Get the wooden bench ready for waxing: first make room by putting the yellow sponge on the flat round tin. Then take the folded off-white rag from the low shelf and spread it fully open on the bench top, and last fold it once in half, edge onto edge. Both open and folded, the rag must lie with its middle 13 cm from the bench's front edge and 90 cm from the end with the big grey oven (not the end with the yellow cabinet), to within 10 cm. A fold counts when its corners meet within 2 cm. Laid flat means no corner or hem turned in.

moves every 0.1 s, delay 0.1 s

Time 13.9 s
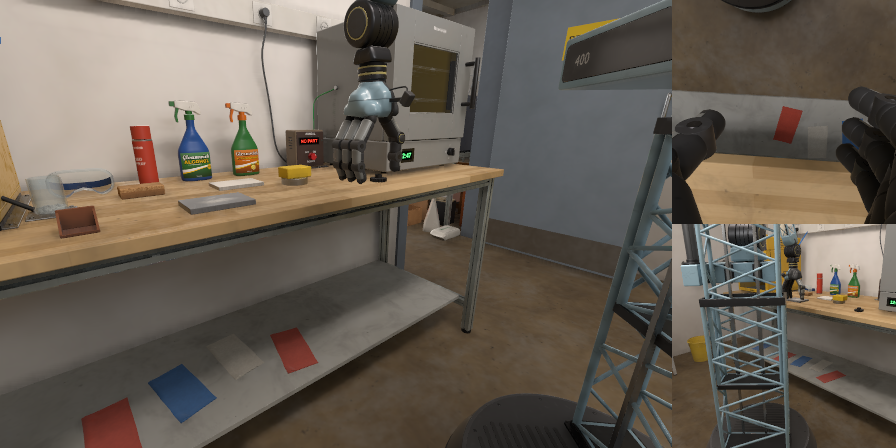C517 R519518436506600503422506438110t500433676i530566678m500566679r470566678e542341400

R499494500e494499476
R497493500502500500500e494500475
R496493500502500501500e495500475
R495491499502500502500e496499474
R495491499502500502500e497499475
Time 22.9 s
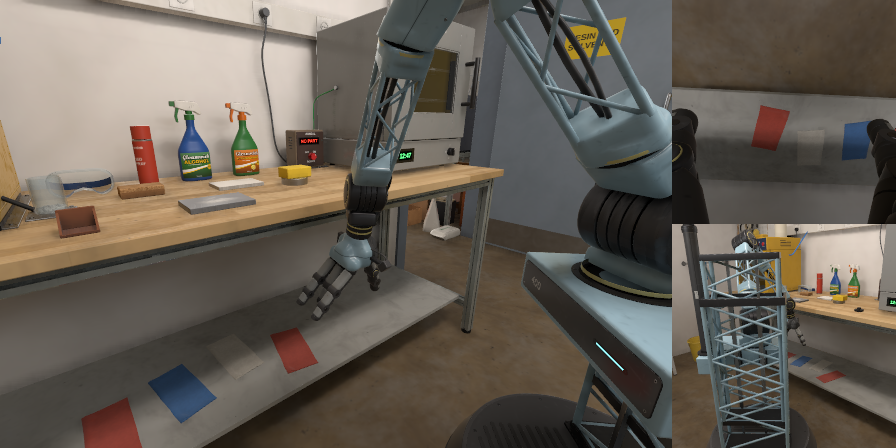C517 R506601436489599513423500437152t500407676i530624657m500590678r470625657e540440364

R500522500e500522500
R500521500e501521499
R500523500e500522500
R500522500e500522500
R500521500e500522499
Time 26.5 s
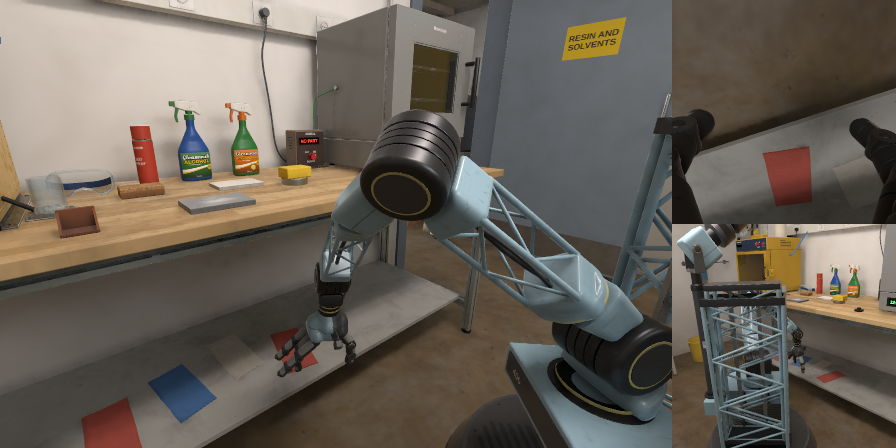C517 R484660448492600504402492482122t500424676i530624657m500570678r470625657e521513366

R452518528491531503500t500507500m500489500e471542525
R452517528491531503500t500507500m500488500e475541528
R452517527491530503500t500508500m500488500e478540530
R452517527491530504500t500508500m500488501e482538532
R451517527491530504500t500509500m500488500e485538533
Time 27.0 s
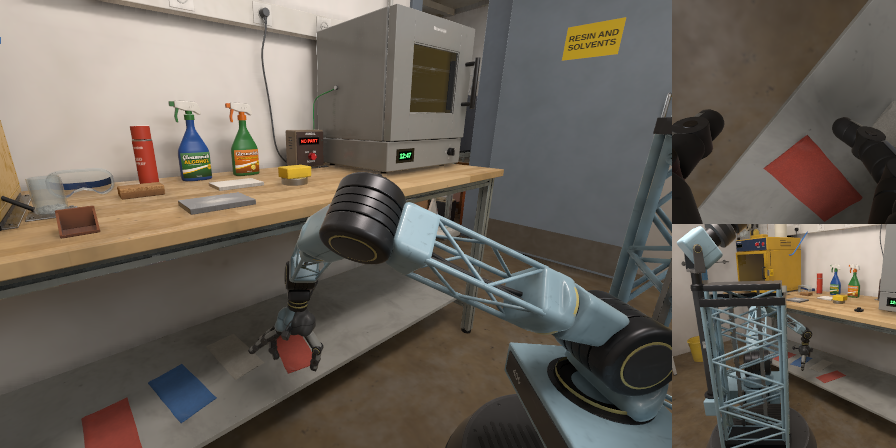C517 R459669461488599493407491536096t500434676i530624657m500553678r470625657e508535379

R452518527491530504500t500509500m500488500e487539534
R455517525491530504500t500509500m500488500
R459515524492530504500t500510500m500488500
R465513523493526503500t500510500m500488500
R469513522494521503500t500509500m500488500
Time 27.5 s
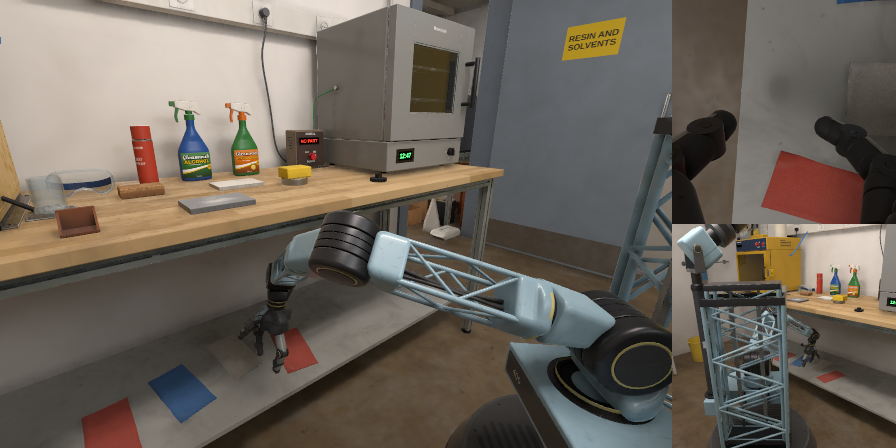C517 R437678473480597487438497578066t500446676i530624657m500536678r470625657e503554395

R470514525497512503500t500510500m500489500e498530529
R468515528499505502500t500511500m500495500e499537531
R469518532t500512500m500496500e502542536
R472518533t500512500m500498500e505544540
R475516531t500512500
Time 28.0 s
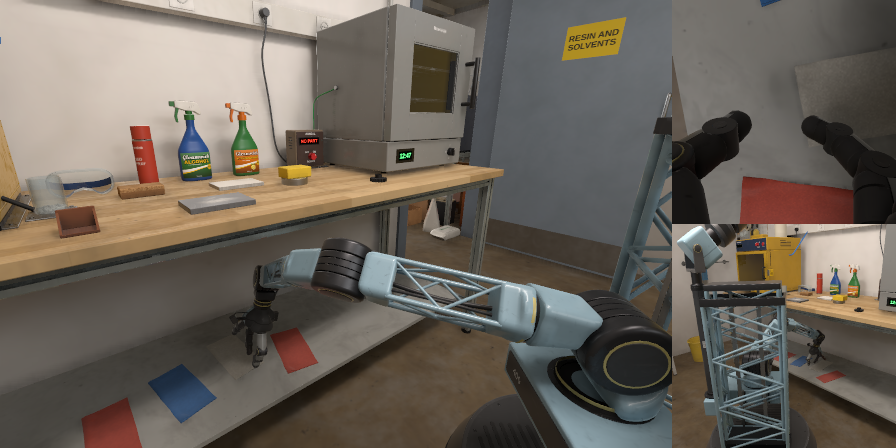C517 R422686487478596486447500585042t500461676i530624657m500526678r470625657e503574412

R479513527t500513500
R484509521t500502499i500499501m500495499r500499501
R490506514t500501500i500501500m500499500r500500499
R494502507t500502500
Rt500503500m500499500r500500499
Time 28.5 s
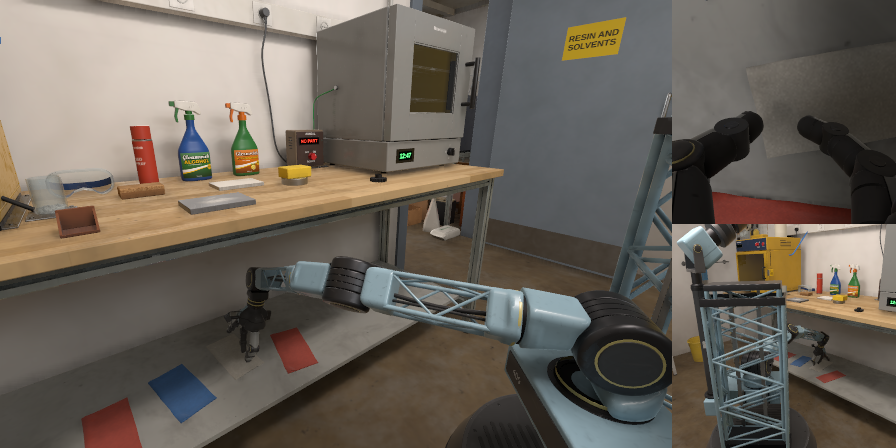C517 R415691495477596486447499585031t500469676i530625656m500523678r470623658e507587426

Rt500506499i500496503m500494498r500497503
R500500500t500502500i500501499m500501500r500501500
R500501500t500502500i500503497
R500508500i500505496
R499516501i500505496
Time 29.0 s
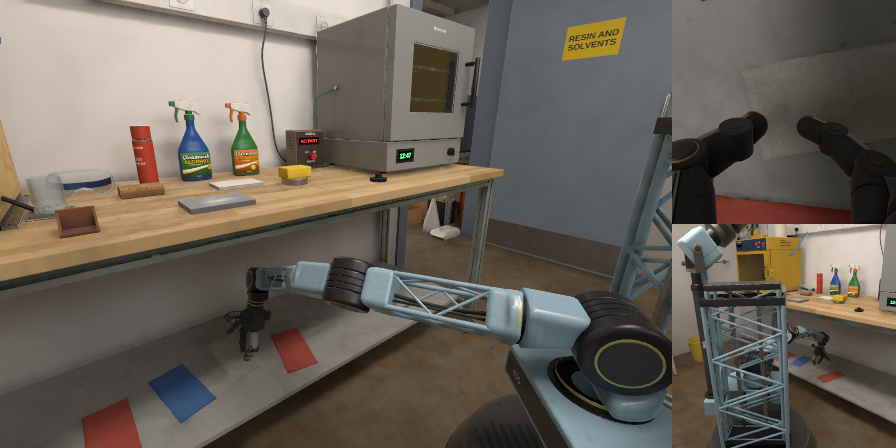C517 R415691495476596486447499585027t500473676i530621660m500523678r470625657e507587426

R499523501
R498522501i500501499
R499517500i500501499
R500512501
R500506501
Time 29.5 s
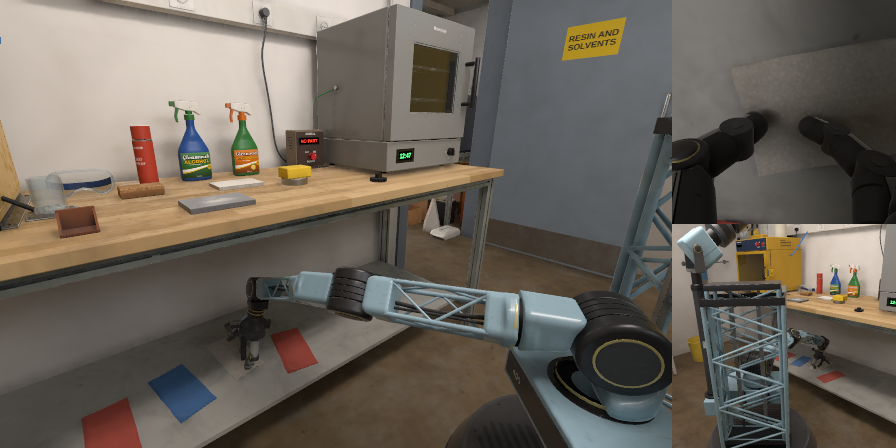C517 R414701496476596486447499585028t500473676i530623658m500524678r470625657e509596429

hold
hold
R500504500
R500505500
hold
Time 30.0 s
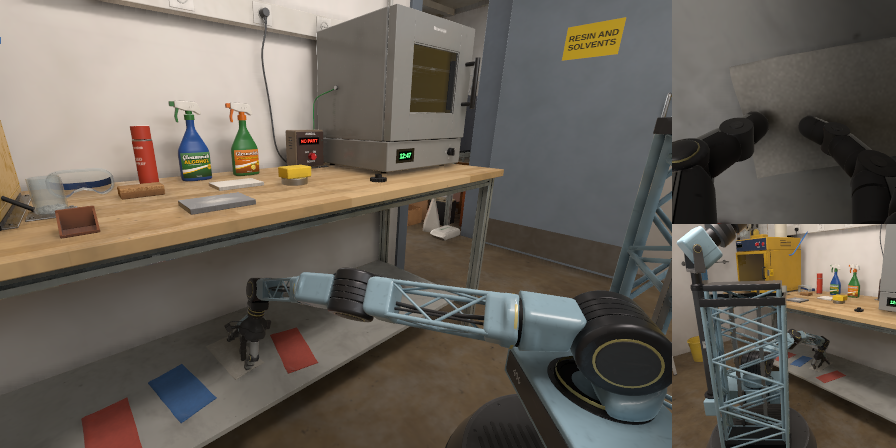C517 R414701496476596486447499585028t500473676i530623658m500524678r470625657e509596430

hold
Rt500503500m500497500
Rt500504500m500496500
hold
Rt500504500m500495500
Rt500504500m500496500
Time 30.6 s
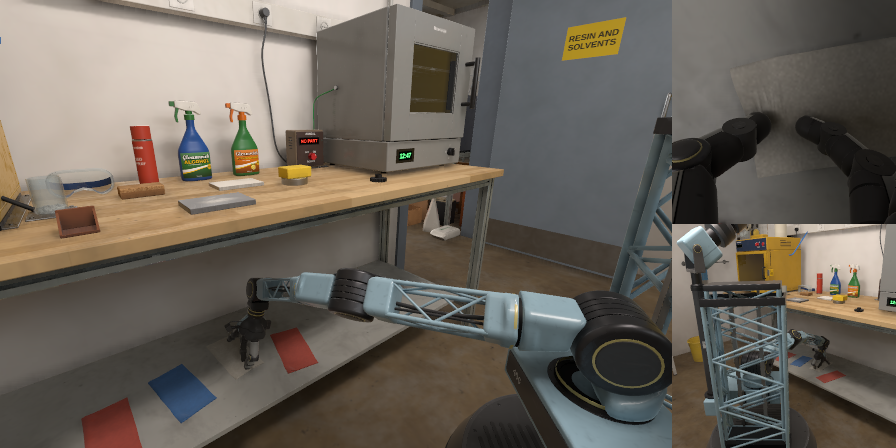C517 R414701496476596486447500585021t500476675i530623658m500521678r470625657e510597430

Rm500496500
Rt500503501m500495500
Rt500503501
Rm500495500
Rt500503501m500495500
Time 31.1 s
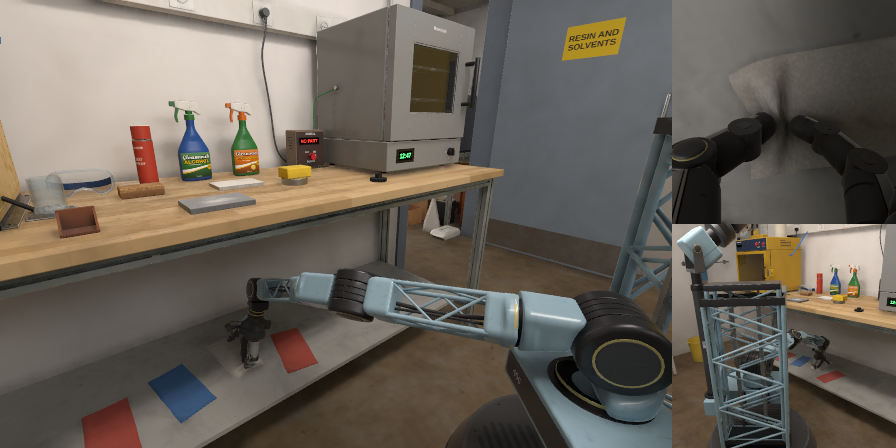C517 R414701496476596486447499585010t500481675i530623658m500515678r470625657e510597430

Rt500503501m500495500
Rt500503501m500495500
Rt500504501m500495500
Rt500504501m500495500
Rt500504501m500495500
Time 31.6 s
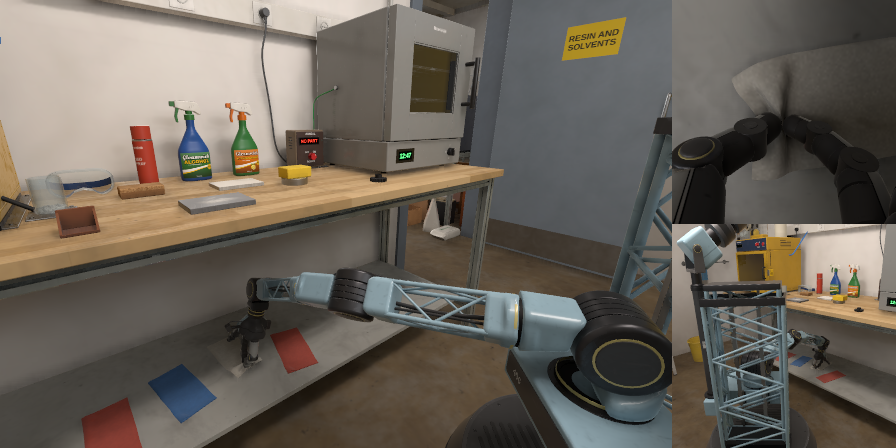C517 R414701496476596486447499585000t500486676i530623658m500509679r470625657e510596430

Rt500501500m500497499
R500506499t500507497i500499500m500488495r500498501
Rt500512494i500496503m500480490r500494505
Rt500516493i500492506m500474487r500493506
Ri500493506r500492506
Ri500495504m500475487r500492506
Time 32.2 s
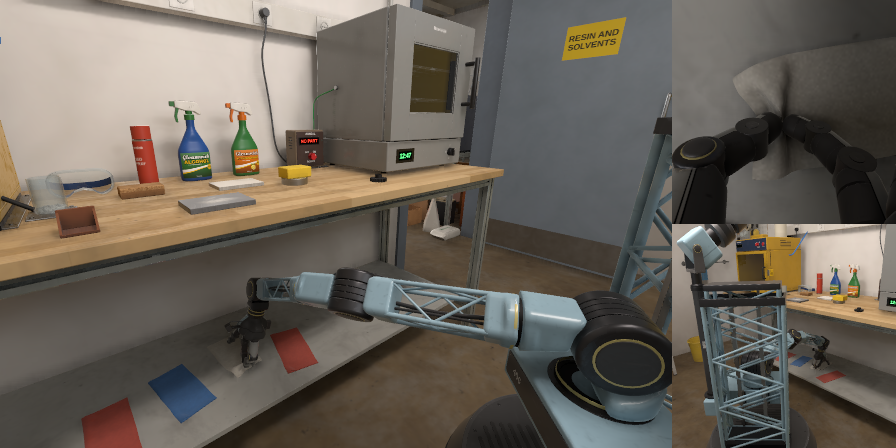C517 R414701496476596486447499585000t500486676i530616665m500508679r470620661e509596430

Ri500497502r500492506
Rr500492505
Ri500497502r500492505
Ri500497502r500492505
R500502499t500514494i500497502m500478489r500492505
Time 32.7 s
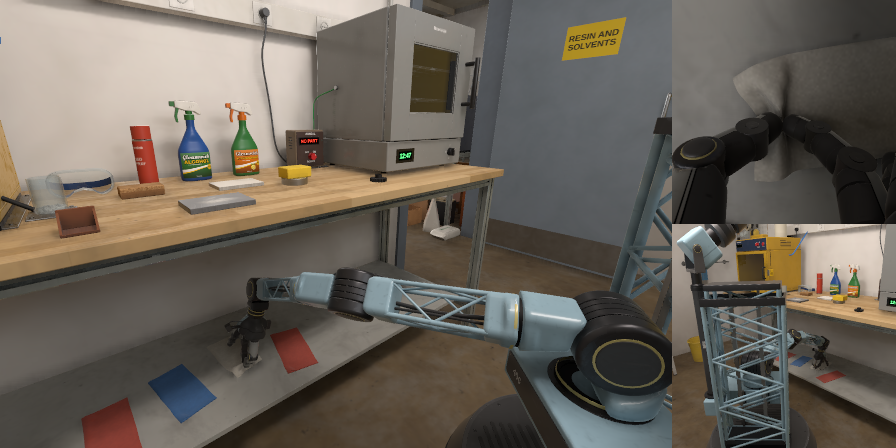C517 R414701496476596486447499585000t500486676i530609670m500508679r470607670e509596430

R500495499t500512495i500498501m500480491r500492505
R500486499t500511496m500482492r500493504
R500478500i500499500m500483492e495484490
R500477500t500510496i500497501m500484493
R500483500i500496502r500499500
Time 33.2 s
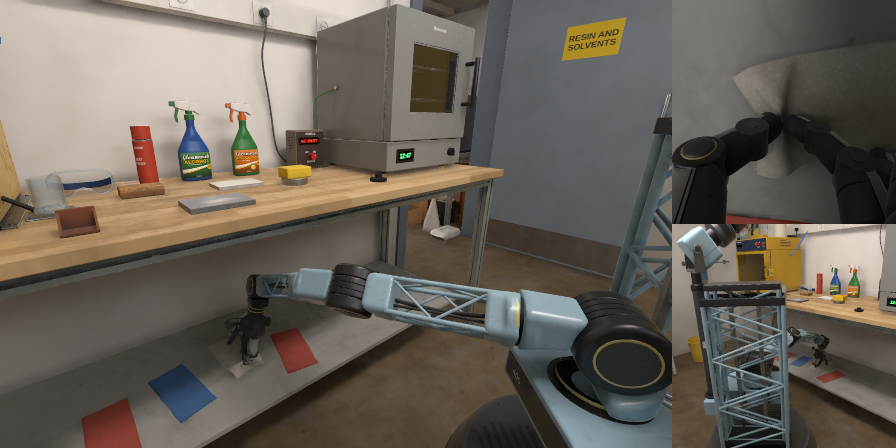C517 R414696496476596486447499585000t500486676i530606671m500508679r470598675e508592428

R500489500i500495503m500485493
R500495500t500509497i500494503m500485494r500499500
Rr500498501
Ri500498501m500486494
Ri500498501
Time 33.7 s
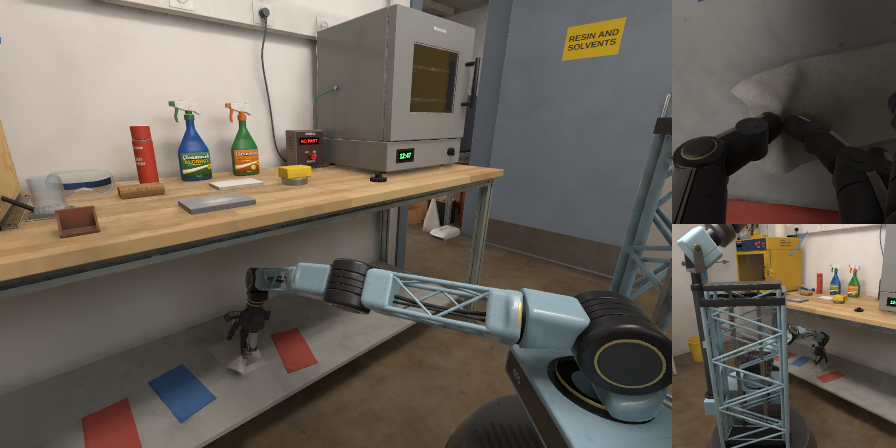C517 R414691496476596486447499585000t500486676i530598675m500508679r470596676e507588426

Ri500498501r500499500
R500503500t500507497i500500499m500489495r500502499
R500510500t500498498i500512493m500500497r500514492
R500518500501500501500t500489499i500521487m500513498r500524485
R500522500t500486500i500521486m500517499r500522486
R500520499t500486501i500516489m500517501r500516489
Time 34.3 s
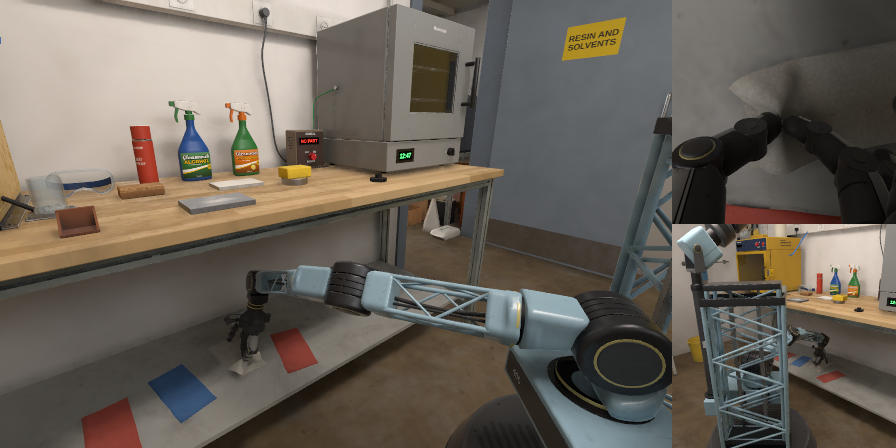C517 R414696496476596487447498585008t500482675i530610668m500513677r470611668e508592427

R501516500t500492500i500511491r500510492
R500509500m500504500r500506495
Rm500501500
Ri500505496
R500503500i500505496
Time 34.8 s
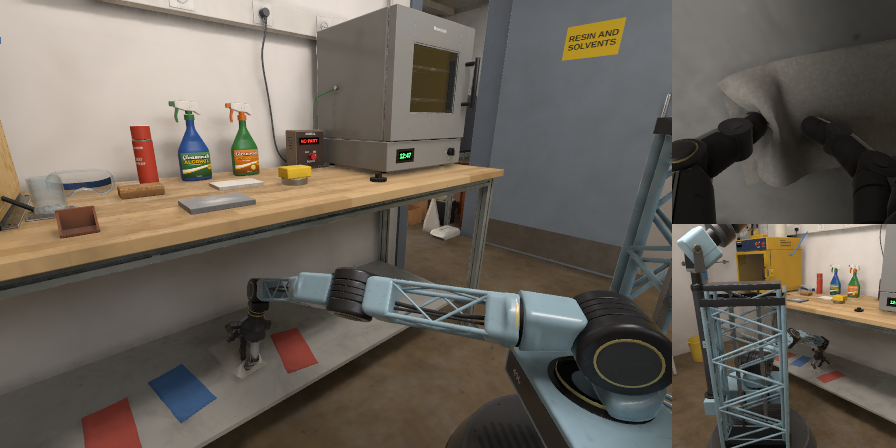C517 R414701496476596487447498584031t500472675i530620661m500526678r470624657e509595428

Rt500499501
hold
R503503498t500497501m500501500
R507503493
R513503487t500496501
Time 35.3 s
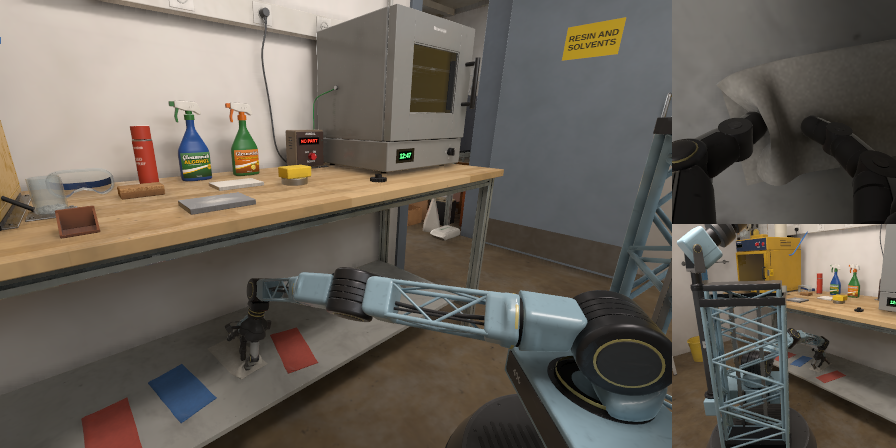C517 R415701495475596487447498585030t500473675i530625657m500526678r470625657e508593426

R516503482t500495502m500501500
R519503480t500494502e487478470
R519503480
R516499483t500493502
R510492489
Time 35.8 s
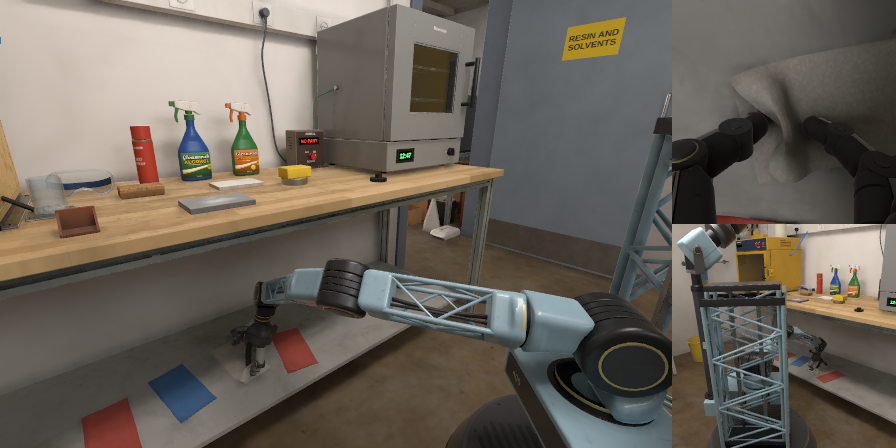C517 R422701488475596487447497585031t500473675i530625657m500527678r470625657e503583415

R504487496502498497500t500494501
R498484500505494493500t500501500
R495488501507491489500t500503499
R494492503509489487500
R494494503509489487500
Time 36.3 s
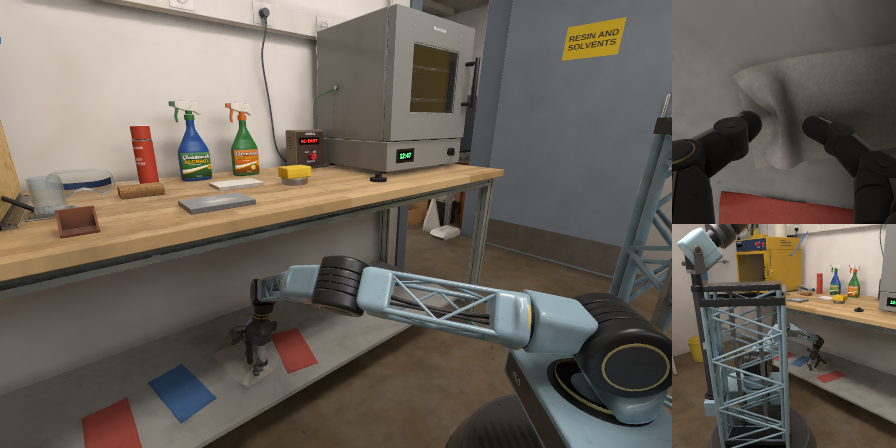C517 R424696486483598491441497581037t500468677i530625657m500527678r470625657e502580410

R495496502508491490500
R497498502505494493500
R498499501
hold
hold
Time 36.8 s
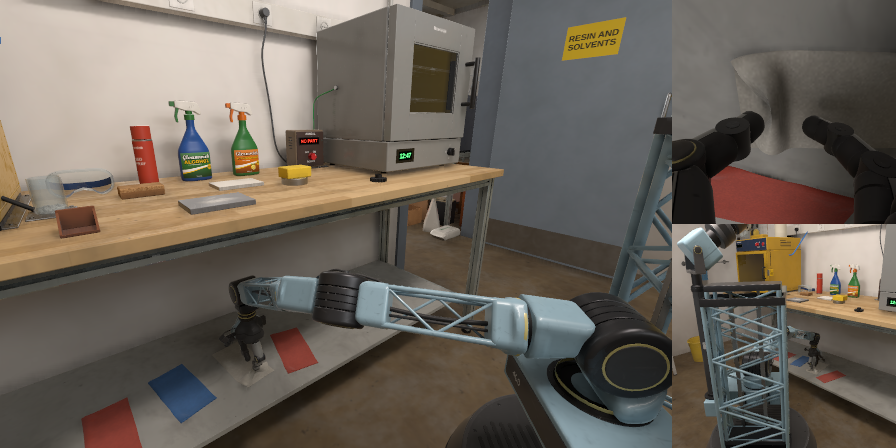C517 R422694487499600501430499572035t500469676i530625657m500528678r470625657e501588410

hold
R504506500500499501500
R508512500501499501500
R508516501
R506515501
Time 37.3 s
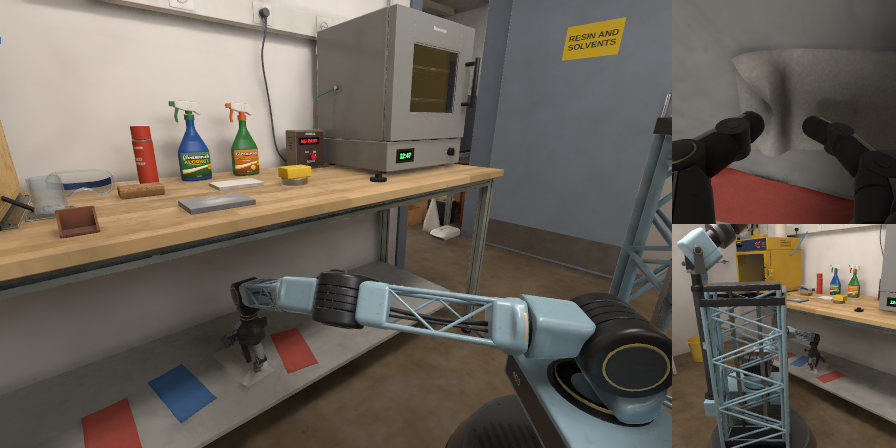C517 R424697487498600502430498571035t500469676i530625657m500528678r470625657e501588408

R504513501
R502510500
R500505500
R500504500
hold
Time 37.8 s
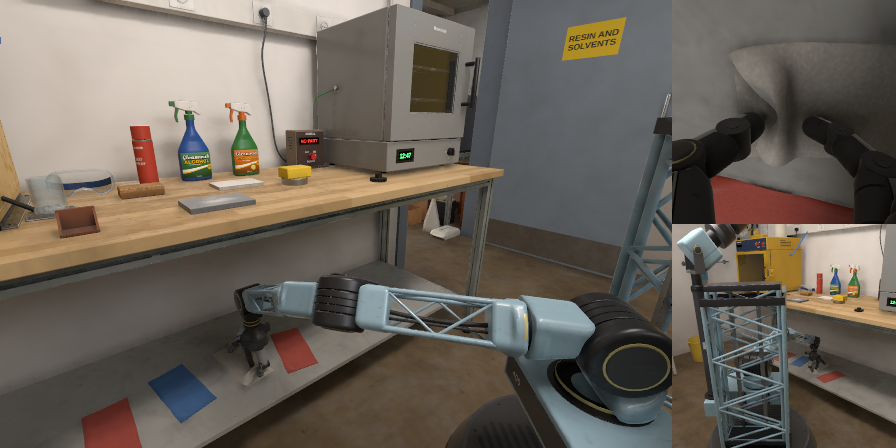C517 R425701487499600502430498571034t500470676i530625657m500527678r470625657e501590409

hold
R500503500501500501500t500503500m500496500
Rt500504500m500495500
hold
Rt500504500m500495500
Rt500504501m500495500
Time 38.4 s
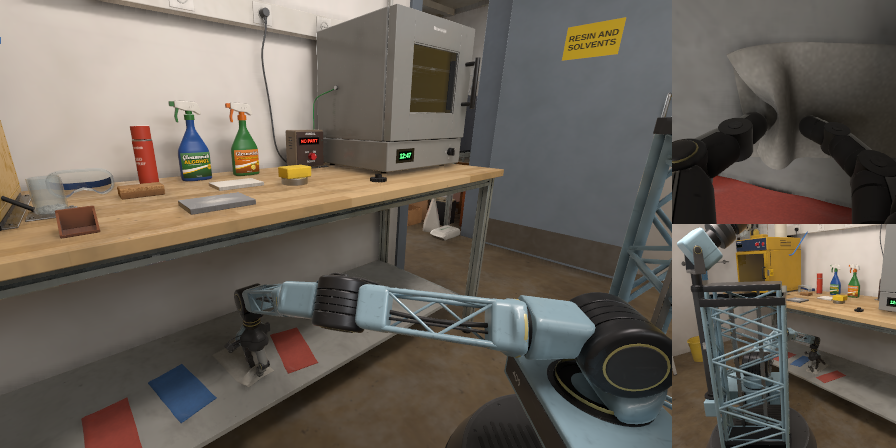C517 R425701487498600502430497571028t500473675i530625657m500524678r470625657e501590409

Rm500495500
Rt500503501m500495500
Rt500504500m500495500
Rt500504500m500495500
Rt500504500m500495500
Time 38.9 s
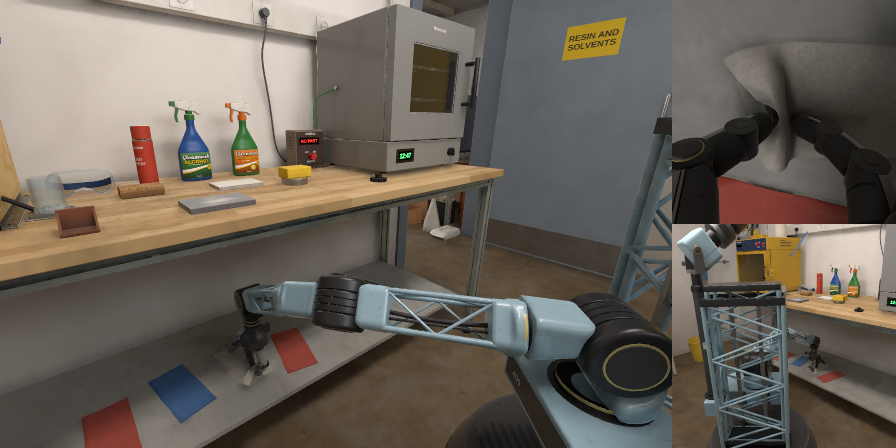C517 R425701487498600502430497571015t500479675i530625657m500517678r470625657e501589409

Rt500504501m500495500
Rt500503501m500495500
Rt500503501m500495500
Rt500504501m500495500
Rt500504501m500495500
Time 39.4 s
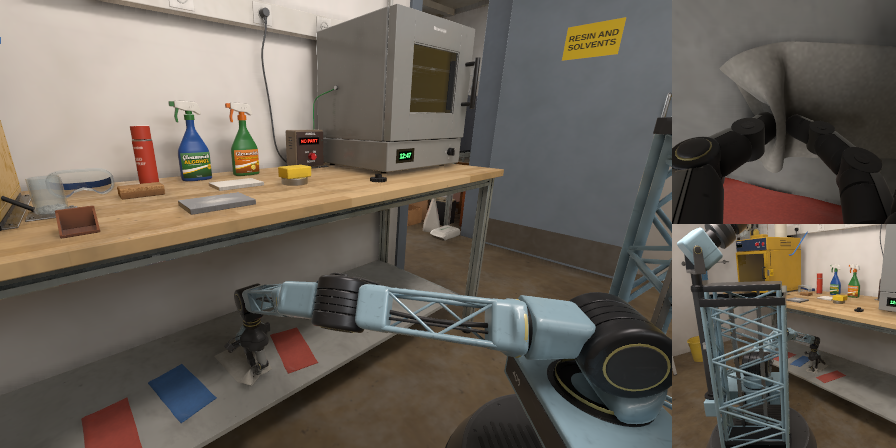C517 R425701487498600502430497571003t500484675i530625657m500510678r470625657e501589408

Rt500504500m500494500
Rt500501500m500496499
Rt500508497i500498502m500488495r500497502
Rt500515494i500494505m500478489r500493506
Rt500519491i500493506m500471484r500493506
